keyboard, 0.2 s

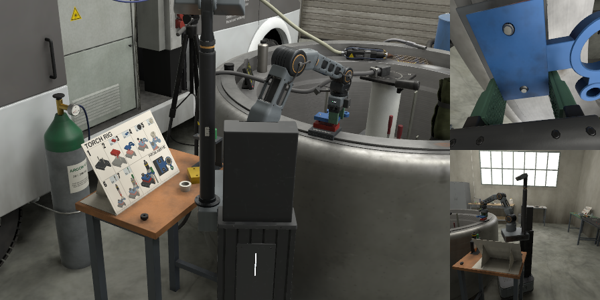R 467 835 2071, -1 100 0, 51 0 86, 56. Base. Camera 1949, 1 43 90, 100 -1 0

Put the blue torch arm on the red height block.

> f2 x10
